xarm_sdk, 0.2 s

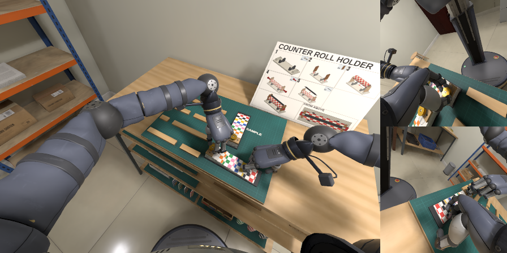R 332 -255 25, 0 2 -100, 8 100 2, 34, tips 15 13 110, 15 80 111, 7 43 74, -10 40 66, -21 39 60. L 424 -108 67, 0 0 -100, 92 39 0, 17, tips 19 -31 124, 24 -64 126, 6 -62 125, -10 -43 56, -22 -42 51. Base. Head -3 51. Camera 125 -5 560, 63 -4 -78, -6 -100 0
right.set_servo_cartesian([332.3, -255.5, 25.5, 179.0, 0.1, 175.2])
right.set_gripper_position(299)
right.move_thumb(15.4, 13.1, 109.8)
right.move_index(15.1, 80.3, 111.0)
right.move_middle(6.5, 43.4, 74.1)
right.move_ring(-9.8, 40.3, 66.2)
right.move_little(-21.1, 38.9, 59.7)
left.set_servo_cartesian([423.7, -108.3, 67.4, -179.8, -0.1, 113.1])
left.set_gripper_position(150)
left.move_thumb(19.0, -31.1, 124.0)
left.move_index(24.0, -64.4, 126.0)
left.move_middle(6.1, -61.6, 124.6)
left.move_ring(-9.9, -42.7, 55.6)
left.move_little(-21.8, -41.9, 50.8)
base.move(0.0, 0.0, 0.0)
head.move(-3.4, 51.1)

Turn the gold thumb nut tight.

right.set_servo_cartesian([332.1, -256.9, 18.7, 180.1, -0.1, 175.2])
right.set_gripper_position(320)
right.move_thumb(15.4, 13.2, 109.8)
right.move_index(14.1, 85.1, 113.0)
right.move_middle(6.6, 43.4, 74.2)
right.move_ring(-9.9, 39.8, 65.6)
right.move_little(-20.8, 38.8, 59.8)
left.set_servo_cartesian([425.0, -107.5, 67.3, -179.7, 0.0, 112.3])
left.set_gripper_position(19)
left.move_thumb(15.9, -49.2, 118.0)
left.move_index(22.8, -52.8, 122.8)
left.move_middle(6.0, -53.7, 121.6)
left.move_ring(-10.0, -42.9, 55.3)
left.move_little(-21.3, -41.4, 51.2)
